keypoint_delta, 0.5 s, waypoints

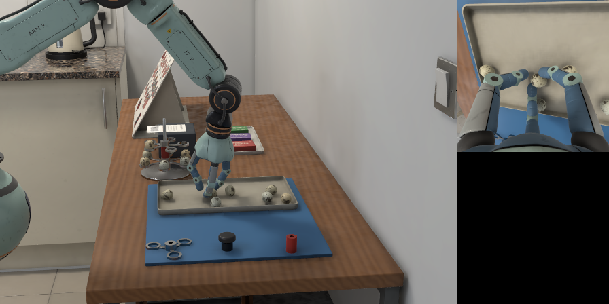R -58 598 1609, -19 97 16, 90 24 -37, 23, tips 0 -17 146, 19 9 146, -19 9 147. Base. Camera 637, 0 30 95, 100 1 0

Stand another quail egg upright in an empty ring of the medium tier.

R500488500513504494486496505t500500500i494499498m505499499 B500500500
